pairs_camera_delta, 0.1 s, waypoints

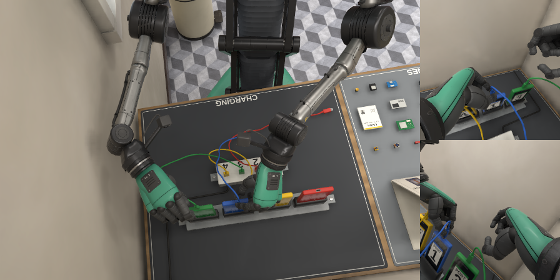R -43 159 771, 55 64 53, 33 42 -85, 13, tips 18 27 107, 17 66 108, 6 43 74, -10 40 66, -22 39 59. L 71 146 836, -49 38 79, -15 -92 35, 0, tips 18 -39 124, 17 -55 126, 6 -45 63, -10 -43 56, -22 -41 51. Base. Camera 1021, -10 -35 -93

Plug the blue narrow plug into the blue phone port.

R: position x=+0 y=+1 z=+1 grip=-1 thumb thumb_x=+0 thumb_y=+0 thumb_z=+0 index index_x=+0 index_y=+0 index_z=+0 middle middle_x=+0 middle_y=+0 middle_z=+0 ring ring_x=+0 ring_y=+0 ring_z=+0 little little_x=+1 little_y=+0 little_z=-1 | L: position x=+0 y=+2 z=+6 rotation rx=+0.6 ry=+0.4 rz=-0.3 thumb thumb_x=-1 thumb_y=-16 thumb_z=-6 index index_x=+3 index_y=+18 index_z=-8 middle middle_x=+0 middle_y=+0 middle_z=-1 ring ring_x=+0 ring_y=+0 ring_z=+0 little little_x=+0 little_y=+0 little_z=+0 | base forward=+0 left=+0 turn_left=+0.0
